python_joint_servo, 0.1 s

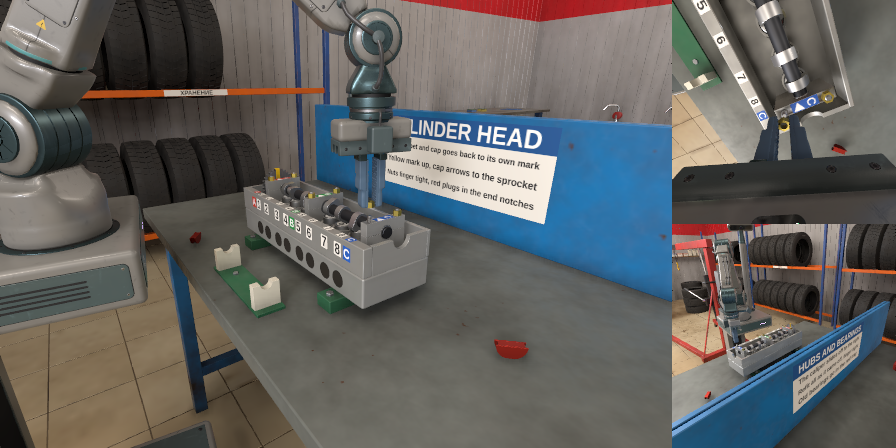R joints 35 27 11 104 -6 48 -101, 505 -222 990, 1 0 -100, 99 -17 1, 12. Torso joints 544. Base. Camera 202 -711 1156, 42 84 -34, 89 -45 -1
arm.servo_j([0.606, 0.479, 0.183, 1.818, -0.110, 0.845, -1.770])
arm.gripper.move(0.012)
torso.move(0.544)
base.move(0.000, 0.000, 0.000)

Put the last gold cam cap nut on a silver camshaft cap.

arm.servo_j([0.602, 0.498, 0.180, 1.825, -0.115, 0.819, -1.764])
arm.gripper.move(0.000)
base.move(0.000, 0.000, 0.001)
